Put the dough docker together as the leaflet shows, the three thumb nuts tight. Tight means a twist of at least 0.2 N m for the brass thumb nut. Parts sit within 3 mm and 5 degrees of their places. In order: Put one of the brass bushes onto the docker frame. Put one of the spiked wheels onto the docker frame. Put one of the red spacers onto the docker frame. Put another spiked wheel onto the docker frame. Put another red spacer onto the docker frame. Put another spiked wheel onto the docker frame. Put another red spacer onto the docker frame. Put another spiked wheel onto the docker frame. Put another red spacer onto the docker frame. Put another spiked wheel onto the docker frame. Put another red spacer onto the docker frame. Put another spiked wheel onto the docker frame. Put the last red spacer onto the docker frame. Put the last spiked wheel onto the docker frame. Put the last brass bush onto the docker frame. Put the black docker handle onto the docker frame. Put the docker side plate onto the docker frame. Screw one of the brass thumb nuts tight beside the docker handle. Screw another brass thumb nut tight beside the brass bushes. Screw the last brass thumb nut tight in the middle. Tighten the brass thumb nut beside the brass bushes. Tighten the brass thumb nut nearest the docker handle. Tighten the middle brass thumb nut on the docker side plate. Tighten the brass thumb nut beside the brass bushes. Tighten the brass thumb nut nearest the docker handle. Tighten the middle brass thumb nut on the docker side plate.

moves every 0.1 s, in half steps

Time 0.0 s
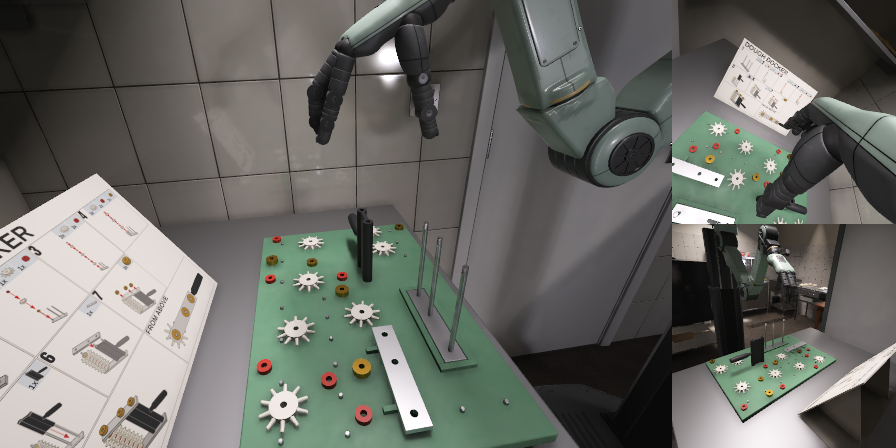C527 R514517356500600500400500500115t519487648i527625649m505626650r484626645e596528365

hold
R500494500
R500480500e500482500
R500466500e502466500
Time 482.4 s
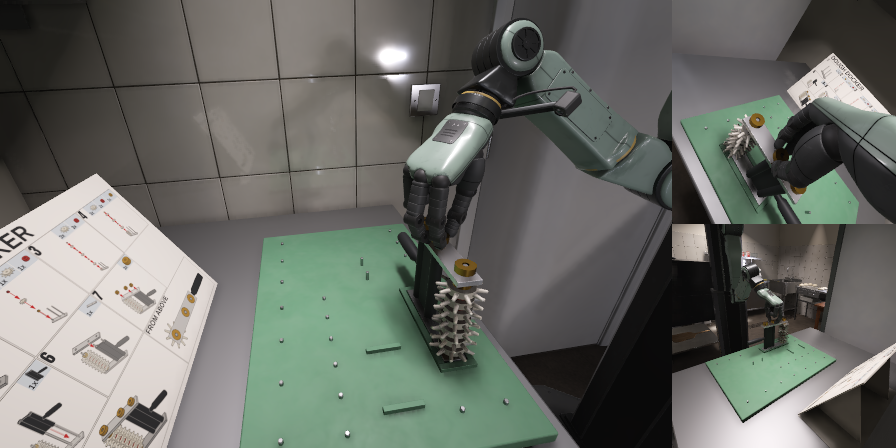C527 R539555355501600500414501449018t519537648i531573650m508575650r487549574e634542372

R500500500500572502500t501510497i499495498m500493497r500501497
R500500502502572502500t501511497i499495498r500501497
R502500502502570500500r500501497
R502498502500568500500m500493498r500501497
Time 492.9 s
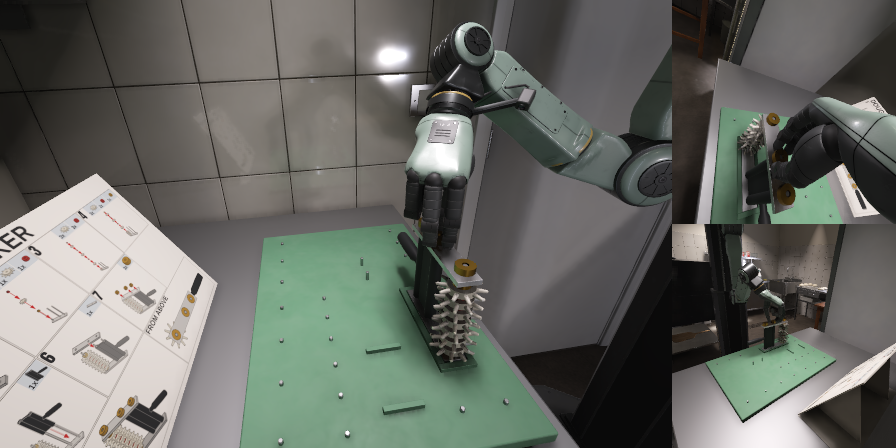C527 R539555355500600500456500410020t519534649i531571651m508575650r487548579e621541374

R500500502500530500500r500500496
R502500500500548500500t501509498
R502500500500562500500i499496499r500500497
R500500500502570502500t501509498i499495499r500500497
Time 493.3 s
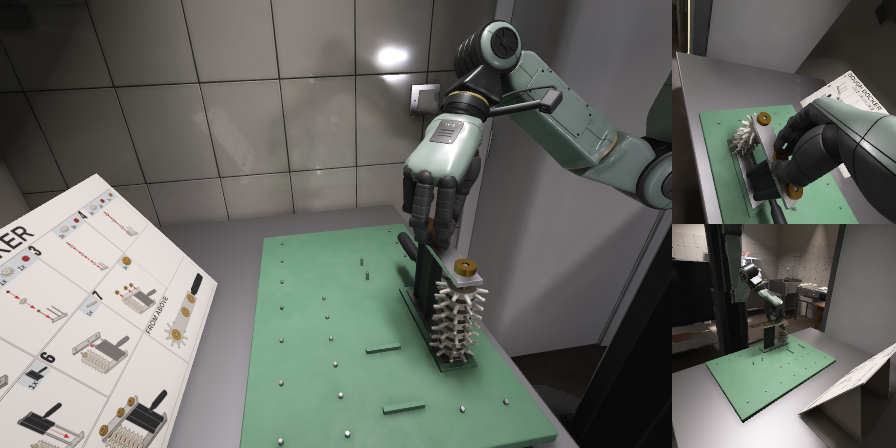C527 R539555355501600500432500427017t519537648i531572650m508575650r487548576e630542373

R500500500502572502500t502510497i499494498m500493497r500500497
R502500500500572502500t502511497r500501497
R500500502500570502500t502512497r500501497
R500498500502570500500r500501497
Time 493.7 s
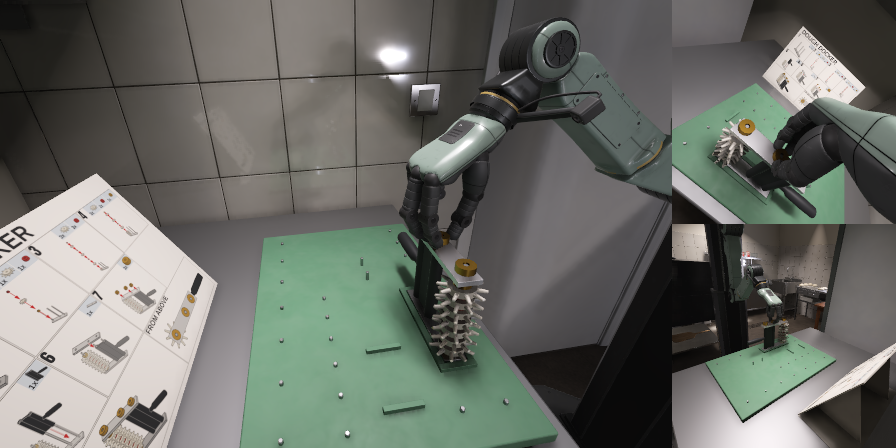C527 R539555355500600500402500479016t519537648i531572650m508574650r487549571e641542372

R500498500502568500500i498494498r500501497
R500500500500568502500
R500500500500570502500
R500498500500572500500r500502499
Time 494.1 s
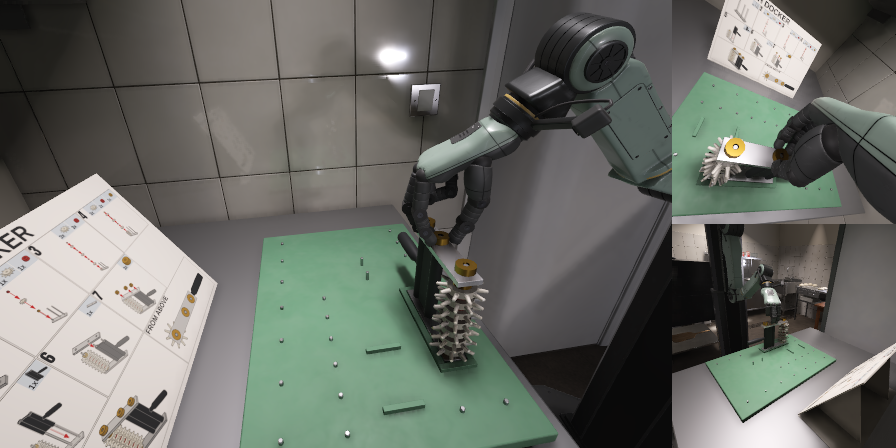C527 R539556355500600500403500524016t519538648i531572650m508574650r487550568e640542372

R500498502500570500500
R498498500502558500500
R500498500502544500500
R500498502500526500500
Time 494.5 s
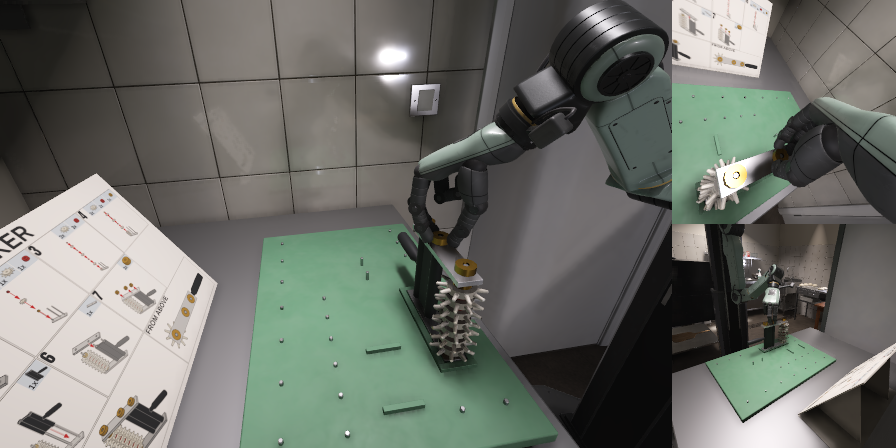C527 R539555355499600501425499566016t519538648i531572650m508574650r487552567e631542368

hold
hold
Rt501510497i499494498m500494498
Rt500504499i500498499m500498499
R500498502500498498500t500499500i500501500m500501500
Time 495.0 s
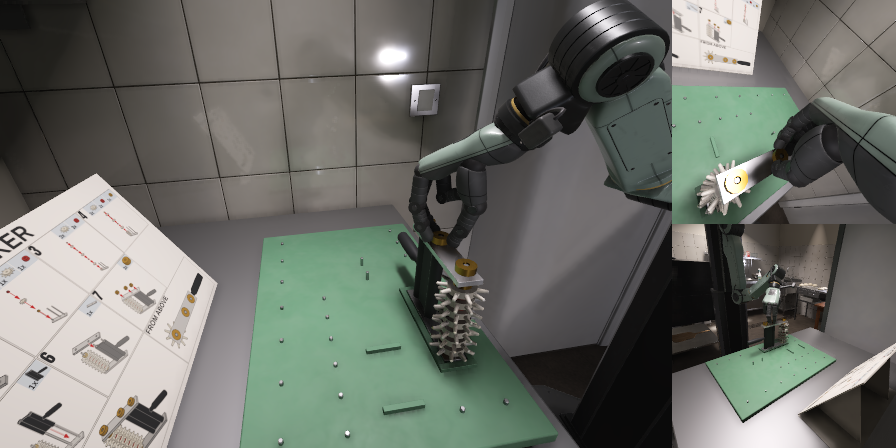C527 R539555355500600500430499572017t519537649i531572650m508574650r487552567e630542368

R502498500500496498500
R502500500500496500500m500501500
R502500500500494500500t500499500i500501500m500501500
R500500500500482500500t500498500i500502500m500502500
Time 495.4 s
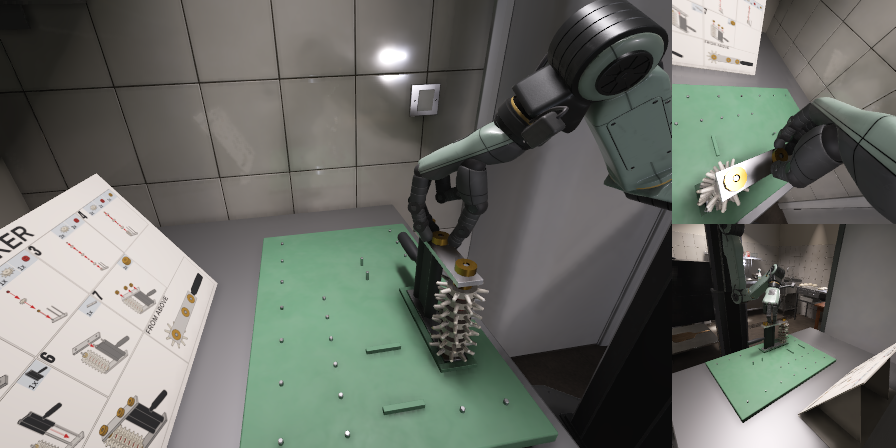C527 R539555355500600500428500570020t519536649i531574650m508576650r487552567e631542368

R500500500500468500500t500495500i500504500m500505500
R502500500500450500500t500497500i499504500m500504500
R502500502500436500500t500499500i499504500m500502500r500499502
R500498502498430500500i500502500r500497507
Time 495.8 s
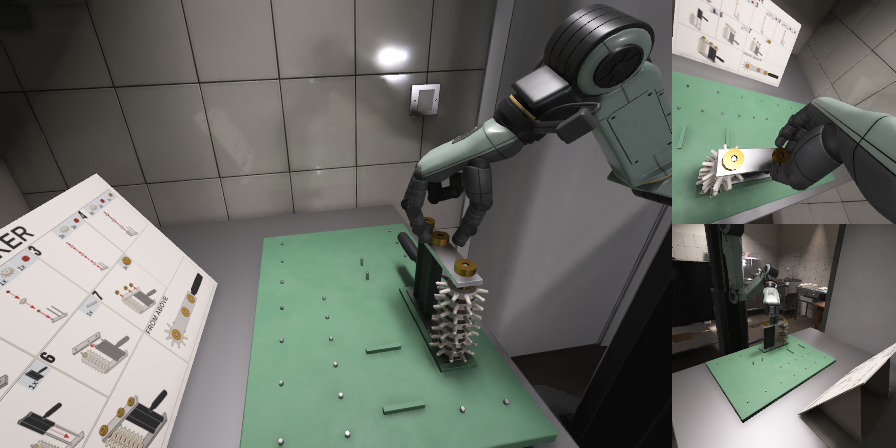C527 R539555355501600501408500540028t519532649i531579650m508581650r487552568e637542371

R500498500498428500500r500497508
R500500500500430502500r500498508
R500500500500432502500r500499505
R500500500498432500500r500500503
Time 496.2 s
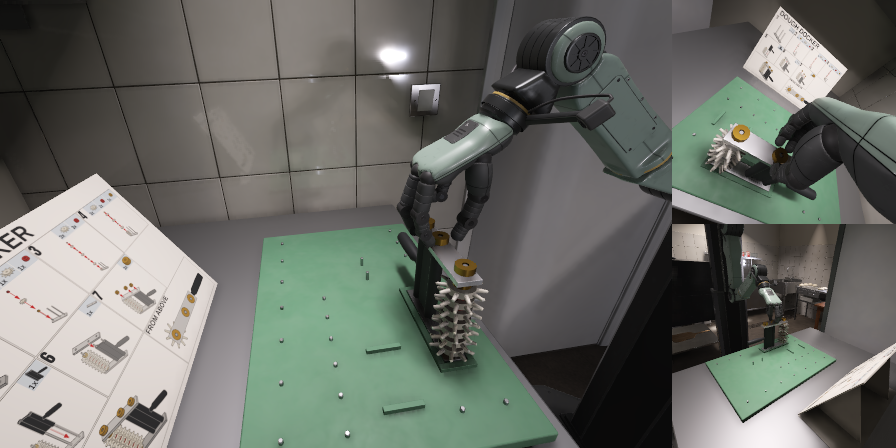C527 R539555355500600501400500494028t519532649i531580650m508580650r487549577e641542372

R498500502498430500500r500500502
R498500502500428500500
R500500500500428498500
R500500500500430498500
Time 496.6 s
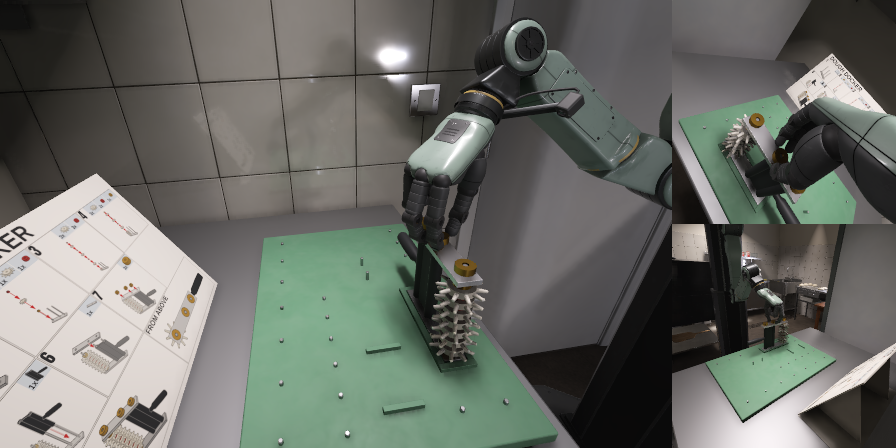C527 R539555355500600501422500438028t519532649i531580650m508580650r487548579e633542372

R498500500500432498500
R498500502498442498500
R500500502498458498500
R500500500500478500500
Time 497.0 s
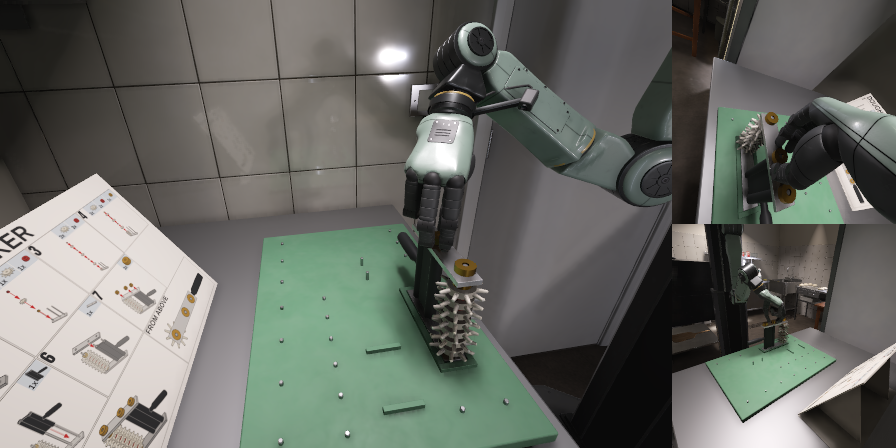C527 R539555355500600500455500411028t519532649i531580650m508580650r487548580e622541374

hold
hold
R502500500500500498500
hold
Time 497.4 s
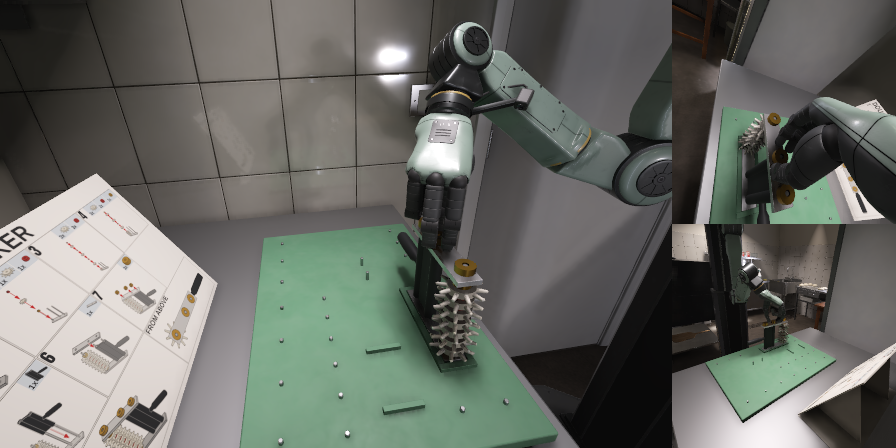C527 R539555355500600500458500409028t519532649i531580650m508580650r487548580e621541374

hold
hold
hold
R500500498
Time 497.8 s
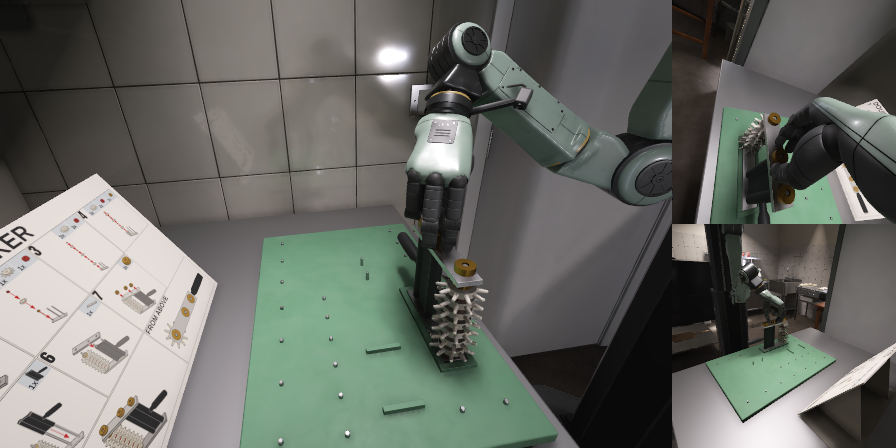C527 R539555355500600500458500409028t519532649i531580650m508580650r487548580e621541374

R500502498
hold
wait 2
Rt500503500i500496500m501496500
Rt500505500i500494500m501494500
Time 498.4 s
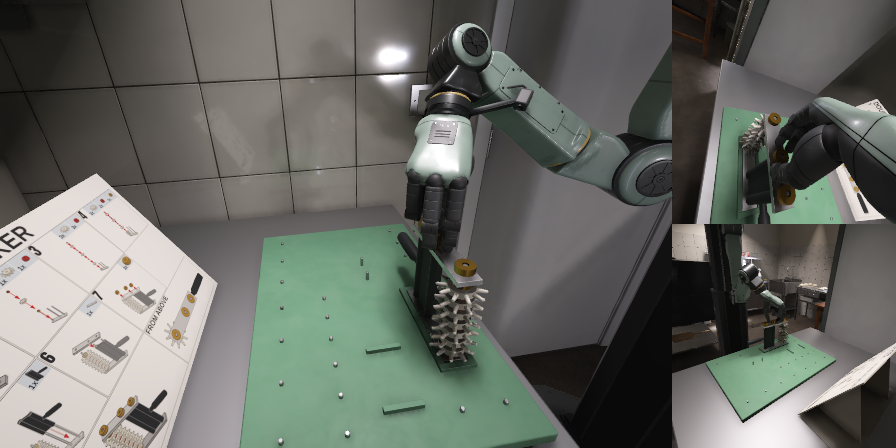C527 R539556355500600500458500409027t519533649i531579650m508579650r487548580e621541374

R500500500500502500500t500505500i500494500m500494500
Rt500499500i500494500m500494500
R500500500500504500500t500499500i500494500m500499500
R500500500500508500500t500505499i499498499m500498499
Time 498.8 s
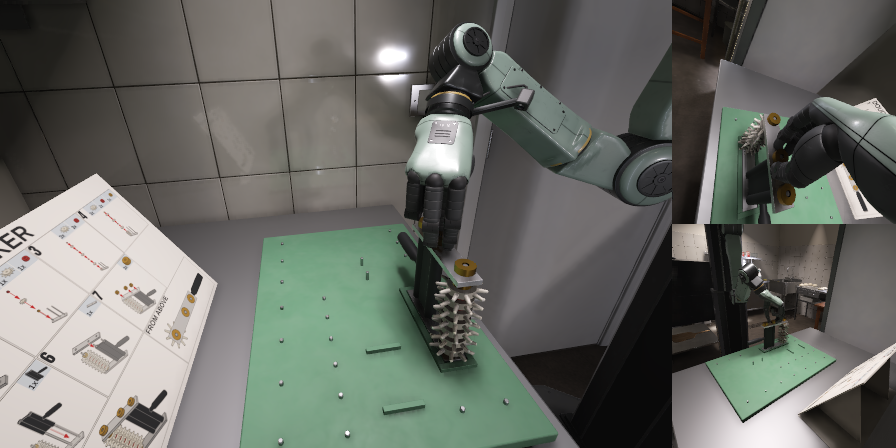C527 R539555355500600500457500410020t519534649i531573651m508574651r487548580e621541374

R500500502500518500500t501511498i499498499m500496498r500500498
R500500502500532500500t502514496i499497498m499494497r500500496
R500500500500550502500t501510498m499495498
R500500500500564502500t501509498r500500496
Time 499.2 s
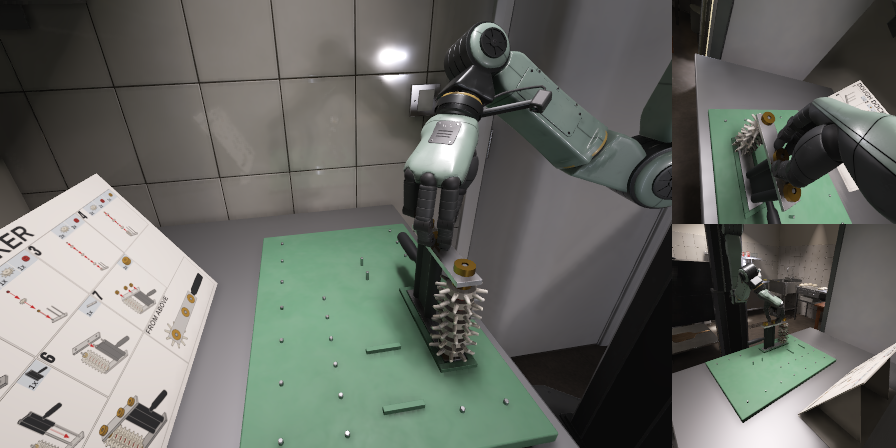C527 R539556355500600500436500423018t519537648i531573650m508575650r487549576e628542373

R502500500500570500500i499495499m500494498r500500497
R500500500502570500500t501511497m500493497r500500497
R500500502502570502500t501512497i499494498r500501497
R500500502500572502500r500501497
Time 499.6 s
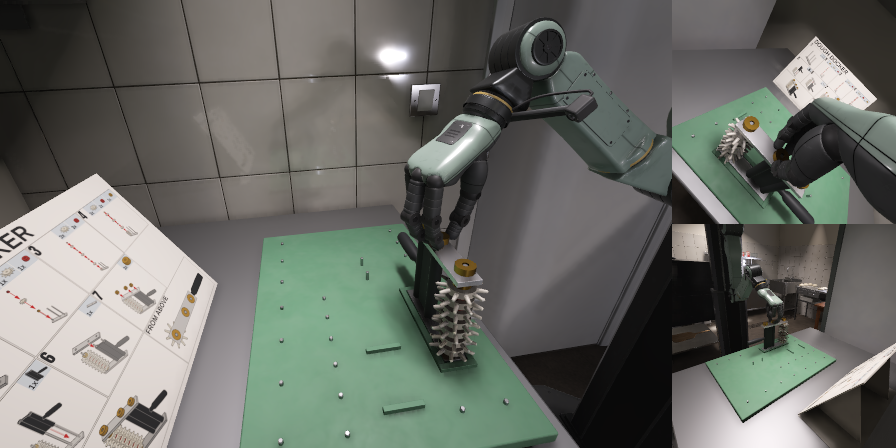C527 R539556355500600500406501467018t519537649i531573650m508575650r487549572e639542372

R500500502500570502500r500501497
R500500502500568500500r500501497
R500500502500570500500
R500500502502570500500
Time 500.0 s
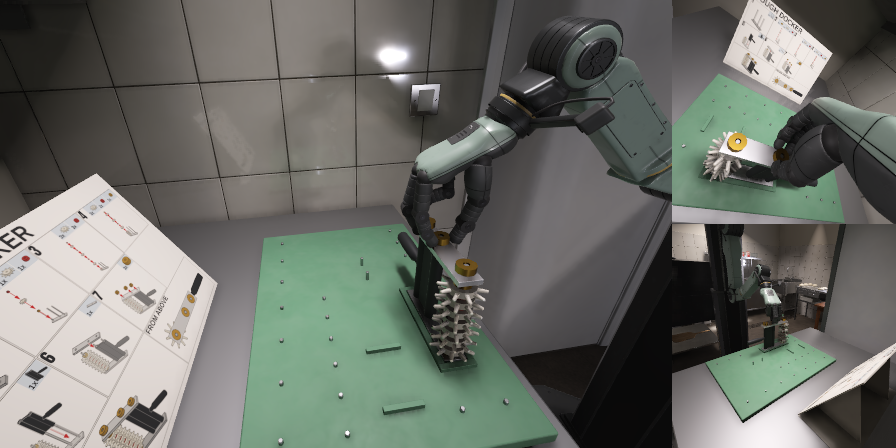C527 R539556355500600500402500519018t519537649i531572650m508575650r487550568e641542372

R500500502502570500500r500501499
R500500502500570500500
R500498502500558500500
R500498502502542500500
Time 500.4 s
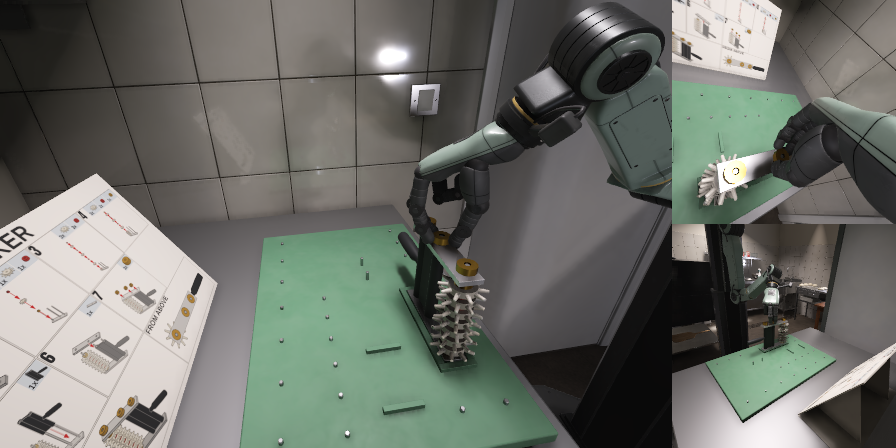C527 R539556355500600500420500561017t519537649i531572650m508575650r487551568e633542369

R500500502502524500500
hold
Rt501509498i499497499m500495498
Rt502510497i499496499m500494498
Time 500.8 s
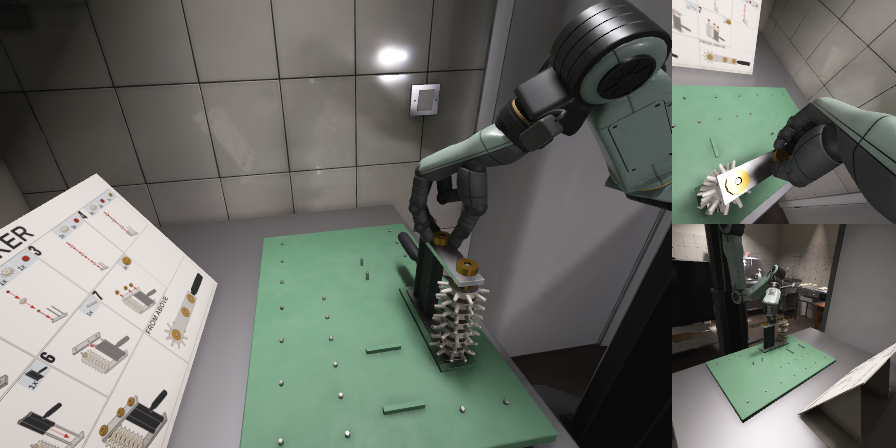C527 R539556355499600501430499572018t519536649i531572650m508575650r487551568e630542368

Rt501509498m500495498
Rt500504499i500499499m500498499
Rt499500500i500501500m499500500
R500498500498498498500t500499500m500501500
R500498500498496498500i500501500m500501500
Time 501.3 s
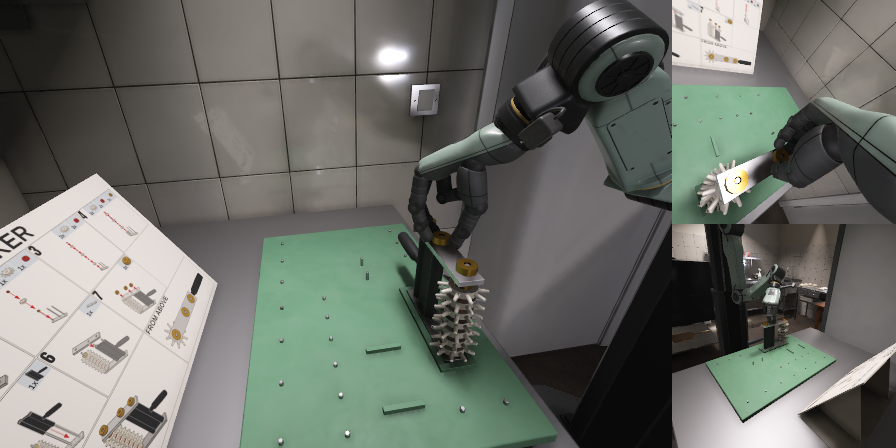C527 R539555355500600500430500571021t519535649i531574650m508576650r487551568e630542368

R500500502500496500500t500499500i500501500m500501500
R500500500502494500500t500498500i500502500m500503500
R502500500500482500500t500496500i500504500m500504500
R502500500500470500500t500497500
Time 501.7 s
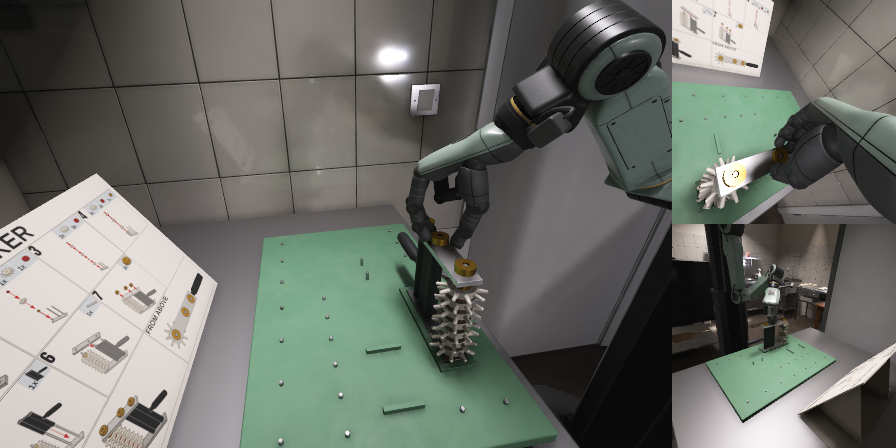C527 R539556355501600500423500563027t519532649i531577650m508579650r487551568e632542368

R502500500500452500500t500499500i500502500
R500500500500436500500i500501500r500499503
R500500500498430502500t500501500r500498507
R500500502498430502500i499501500r500497508
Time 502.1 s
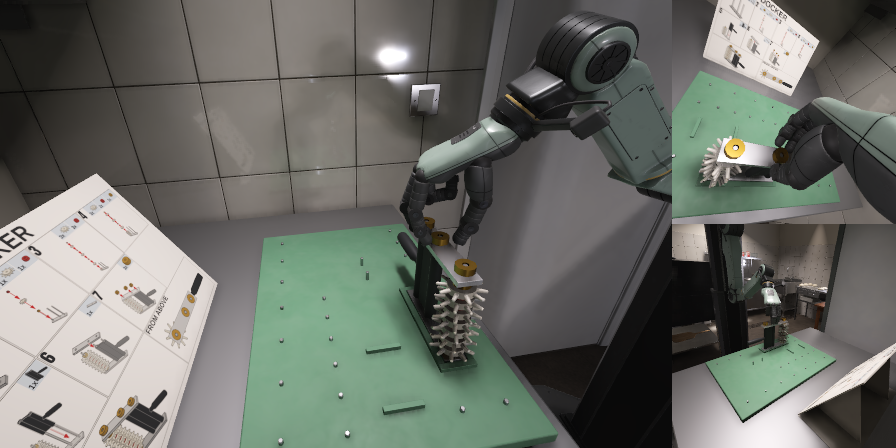C527 R539556355500600501402500521029t519532649i531579650m508580650r487549572e639542372

R500500502500430500500r500499507
R500498500500432500500r500500505
R498500500498432500500
R498500500498430500500r500500502
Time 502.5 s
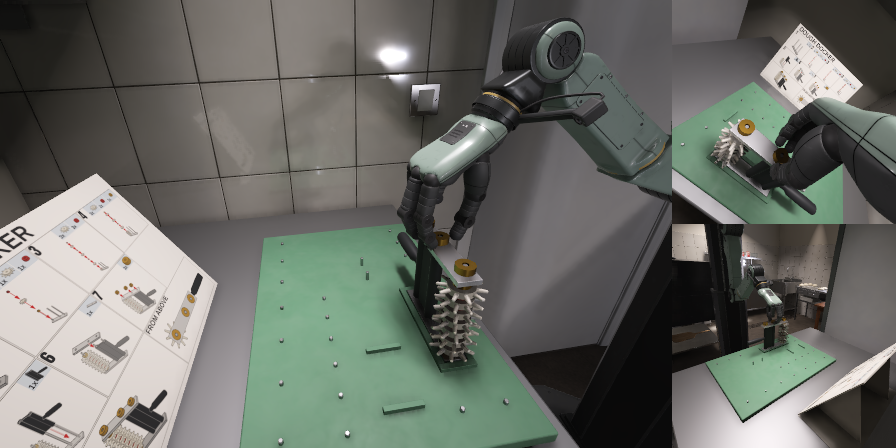C527 R539556355500600501405500469029t519532649i530579650m508580650r487549579e640542372

R500500500500428500500
R500500502500428500500
R498500502498430498500
R500500500500432498500
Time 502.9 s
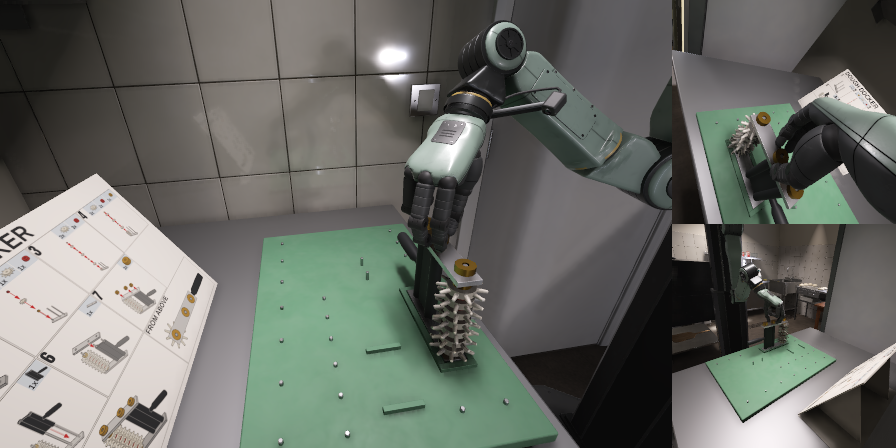C527 R539556355500600500435500424029t519532649i530579650m508580650r487549579e630542373

R500500500500442498500
R500500500500456498500
R500498500500474498500
R500498500
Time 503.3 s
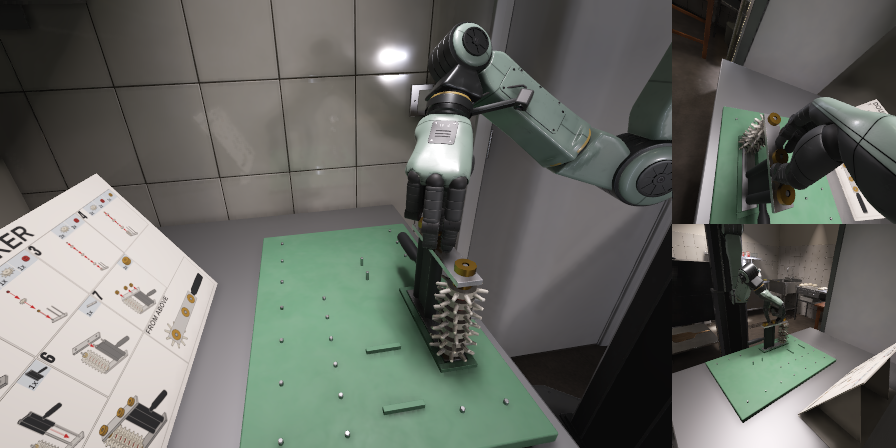C527 R539555355500600500458500409029t519532649i530579650m508580650r487549579e621541374

hold
hold
Rt500502500i500499500m500498500
R500502500t500506500i500495500m500494500
R500502500500502500500
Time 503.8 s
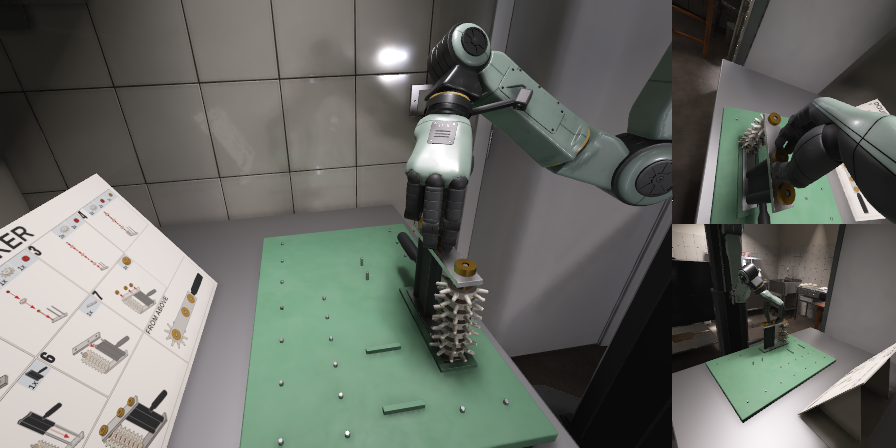C527 R539556355500600500458501409022t519535649i530577650m508577651r487549579e621541374

R500500500500504500500t500506500i500495500m500494499
R500500500500504500500t500500499i500495500m500499499
R500500500500506500500t500502499i500499500m500498499
R500500500500516500500t501507498i500498499m500496498r500500499
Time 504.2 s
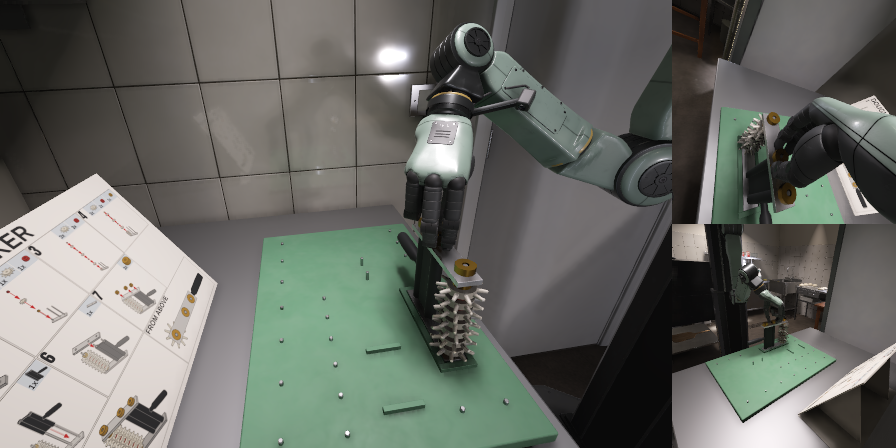C527 R539556355500600500454501411020t519536649i531574650m508575650r487549579e621541374

R500500500500530502500t501512497i499497498m500494498r500500496
R502500500500546502500
R502500500500558500500i499496499r500500496
R500500500500564500500t502511498m499494498r500500497
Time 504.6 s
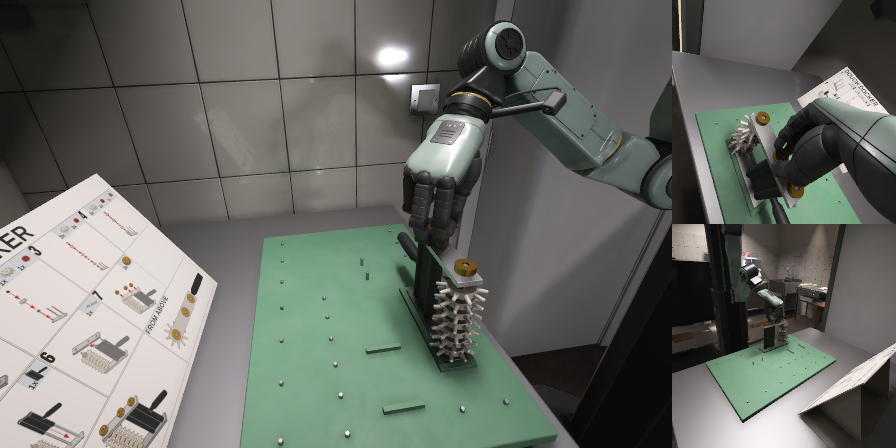C527 R539556355501600500425501434018t519537648i531574650m509575650r487549575e630542373

R500500500500564502500t502512498i499495499r500500497
R502500500500564502500t502513497i499494499m499493498r500501497
R500500500500564500500i499494498m500493497r500501497
R500500500500564500500i499493498r500501497
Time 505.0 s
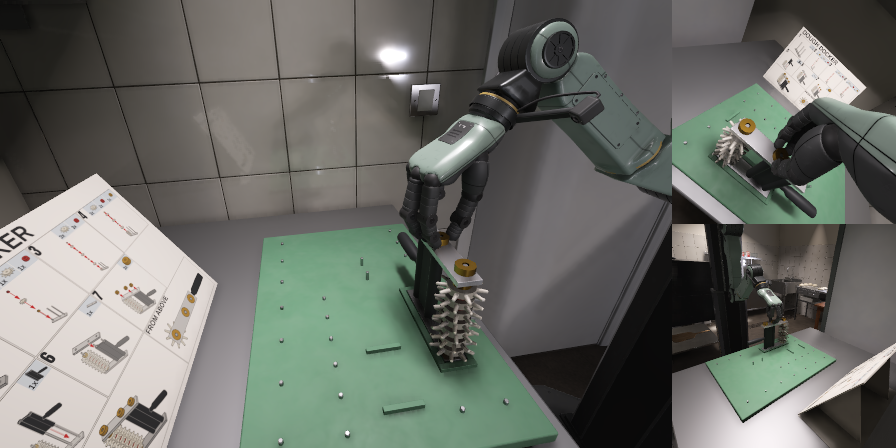C527 R539556355500600500404500472017t520538649i531574650m508575650r487550571e640542372

R500500500502564502500r500501497
R500500500502564502500
R500500500500564500500
R500500500500564500500r500501499
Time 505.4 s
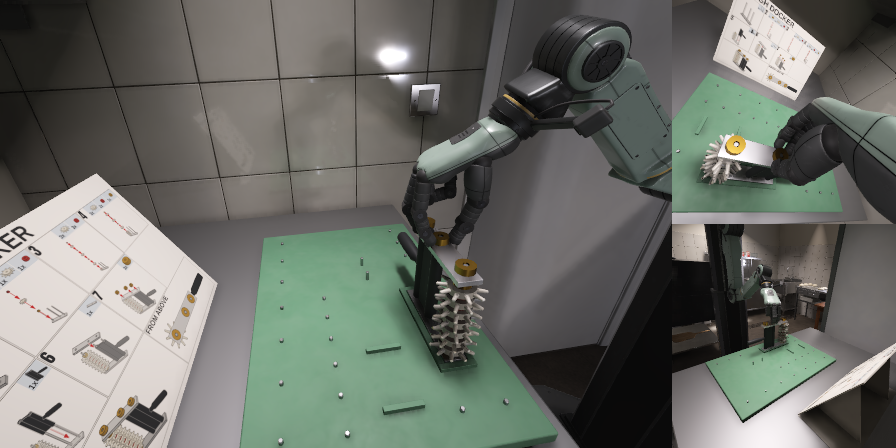C527 R539556355500600500402500520017t520538649i531574650m508574650r487551568e641542372

R500500500500562500500
R500500500500552500500
R500500500500536500500
R500500502502518498500
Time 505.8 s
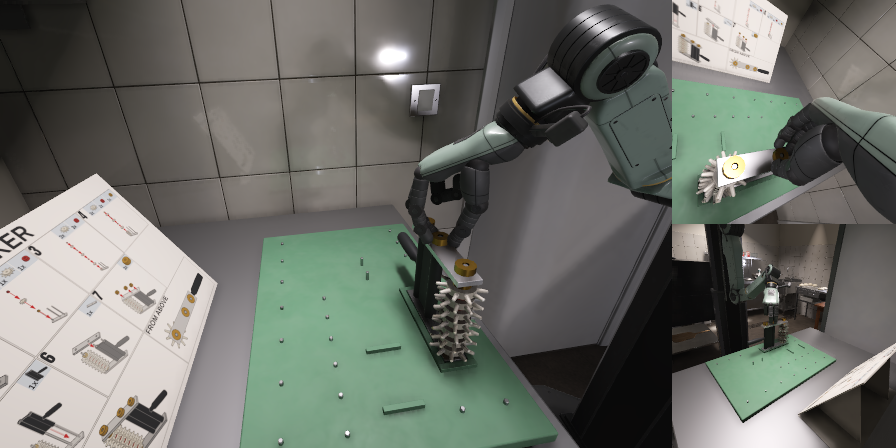C527 R539556355499600500418500557017t520538649i531574650m508574650r487552568e635542370

R500498502502506498500t500511497i499494498m500494498
Rt499509497i499495498m500495498
Rt499511497i499494498m500494498
Rt500507498i499497499m500496499
Rt500503500i500499500m500499500
Rt501500500i500501500m500501500
R500500500498498500500t500499500
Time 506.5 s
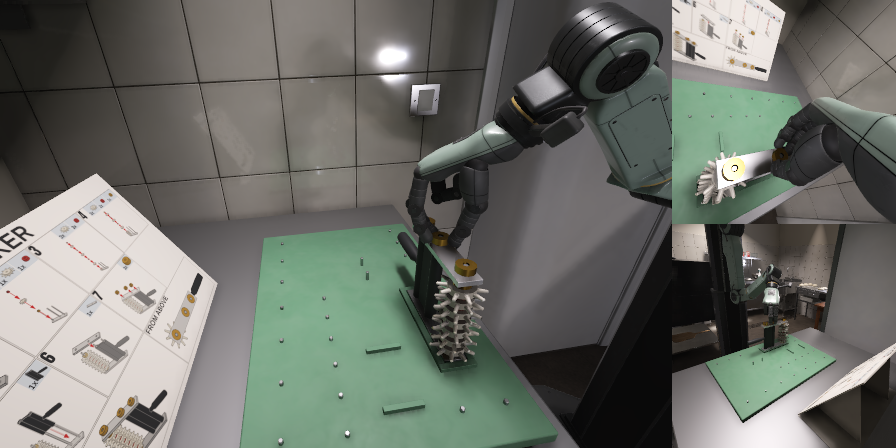C527 R539556355500600501419500558019t520537649i531575650m508575651r487552568e634542370

R500500500498496500500i500501500m500501500
R502500500500496500500i500501500m500501500
R502500500502492500500t500497500i500503500m500503500
R500500500500480500500t500496500i499505500m500505500r500499503
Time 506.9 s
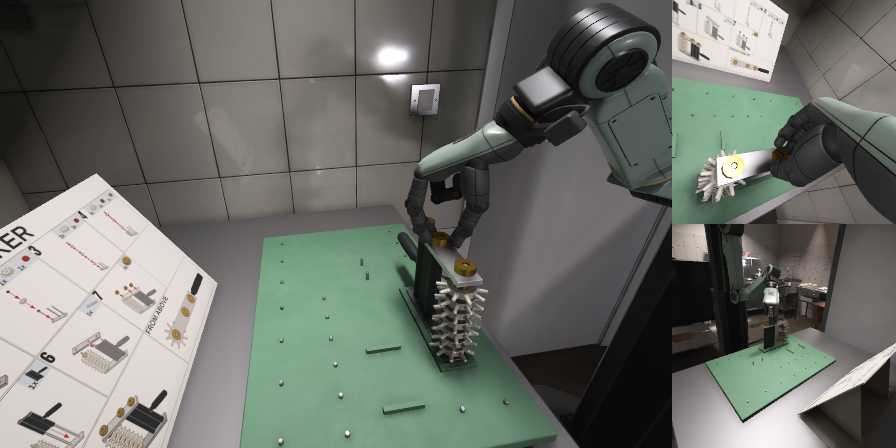C527 R539556355500600501416500555022t520535649i531577650m508577650r487552568e635542370

R500500500500466500500r500498507
R500500502500450500500i500502500m500501500r500497508
R500500502500436500500r500498507
R500498502498432500500t499500500i500499500r500499505
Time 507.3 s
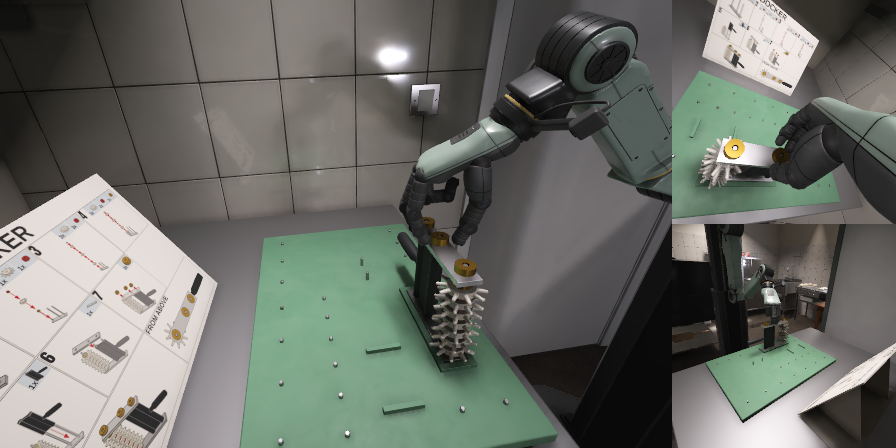C527 R539556355501600501404500528029t520532649i531581650m508580650r487549575e640542372

R502500500498432500500
R500500500500432502500r500500502
R500500500500432502500
R500500500498430500500
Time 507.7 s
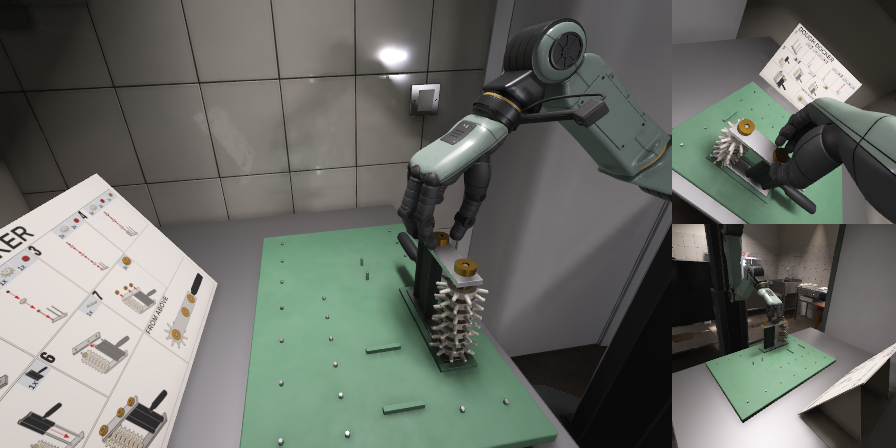C527 R539556355500600501403500476029t519532649i531580650m508580650r487548579e640542372

R498500502500428498500
R498500502500426498500
R500500500500424498500
R500500500500432498500
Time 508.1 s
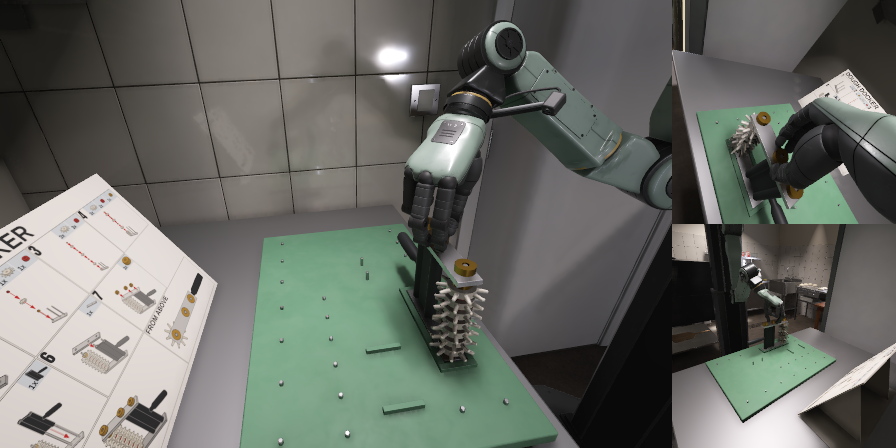C527 R539556355499600501436500423028t519532649i531580650m508580650r487548580e628542373

R500500500500448498500
R500500500500468498500
hold
hold
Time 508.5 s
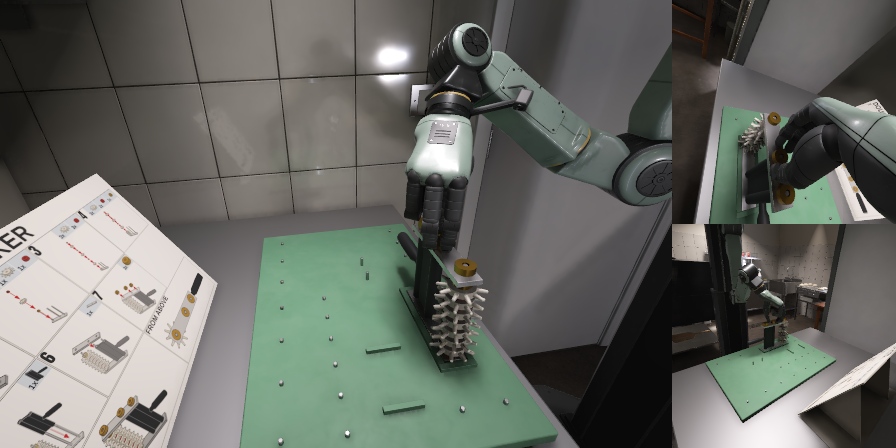C527 R539556355500600501458500409028t519532649i531580650m508580650r487548580e621541374

hold
Rt500505500i500496500m500495500
Rt500507500i500494500m500494500
Ri500494500m500494500
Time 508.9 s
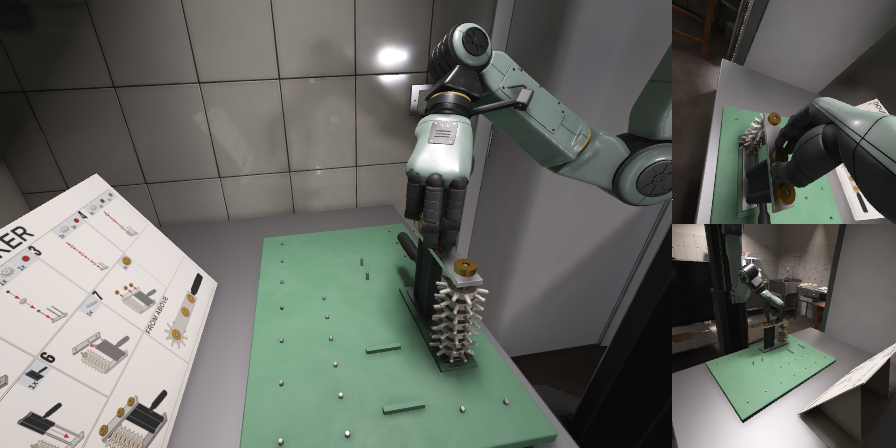C527 R539556355500600501458501409022t519536649i531576650m508576651r487548580e621541374

R500502500t500501499i500494499m500499499
R500502500498502500500i500494500
R500502500498504500500t500504499i500499500m500497499
R500500500500506500500t502518496i499495498m499490497r500500498
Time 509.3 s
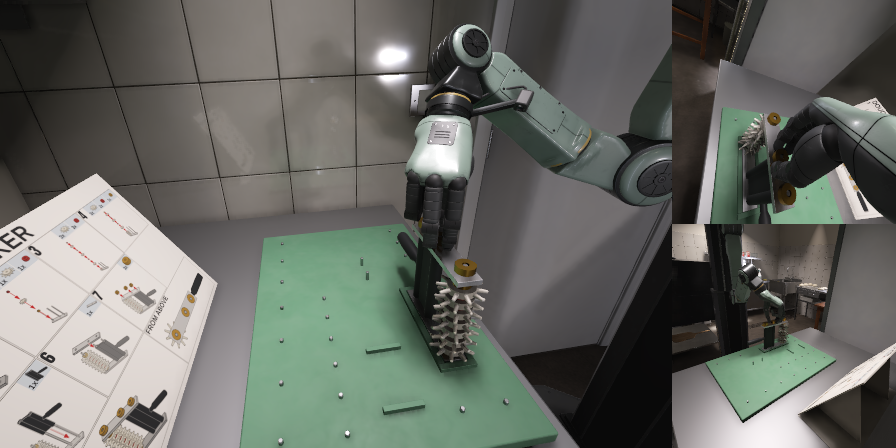C527 R539556355500600500457500410019t519535649i531572650m508576650r487548580e621541374

R500500502500510500500t503529491i498490496m499486495r500500496
R500500500500516500500t503529490i498488496m499485494
R500500500500522500500i498488495r500500496
R500500498500522500500t504528489i497487495m499484493r500500497
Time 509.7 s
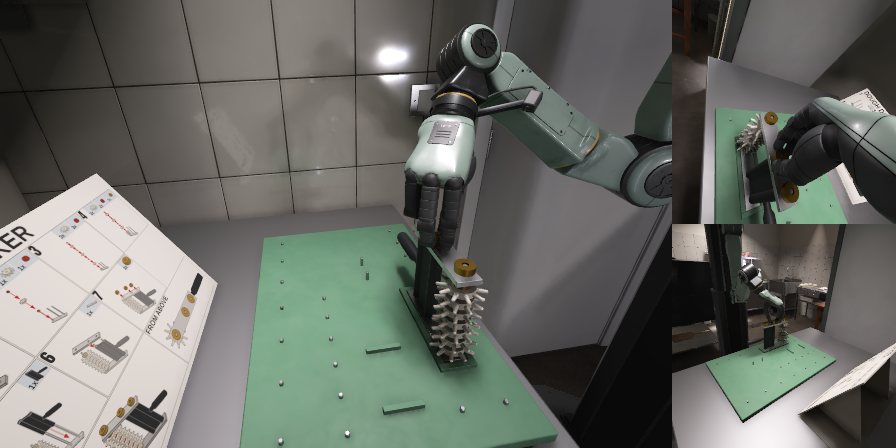C527 R539556355500600500446500416015t519539649i531571650m508575650r487548575e624541374

R500500500502522500500t504529489r500500497
R498500500500522500500t504530489r500501497
R500500500500524500500t505531487i497485494m500483492r500501497
R500500500500524502500t505532487m500482492r500501497
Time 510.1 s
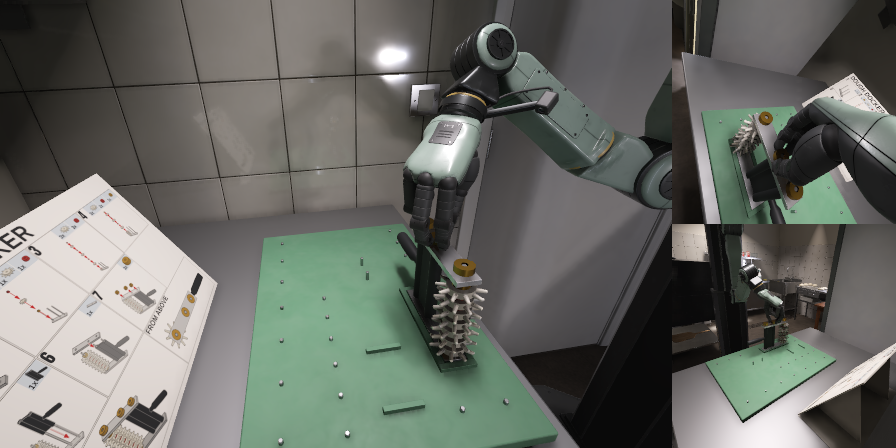C527 R539556355501600500434500425015t519539649i531572650m507575650r487549572e629542373

R500500500500522502500t505533487r500501497
R500498500500522500500i497484494
R500498500500522500500t505534486r500501498
R500500500500522500500t505535485m498481491r500502499
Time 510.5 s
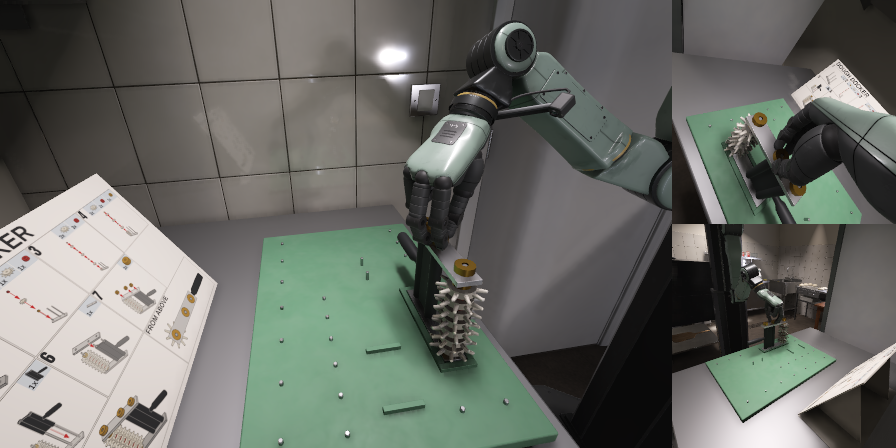C527 R539556355500600500422500437015t519539649i530571650m509575650r487550568e633542372

R500500500500522500500t505536485i497483493
R500498500500522500500m499480491
R500498500500522500500t506536484i497482493
R500500500502522500500
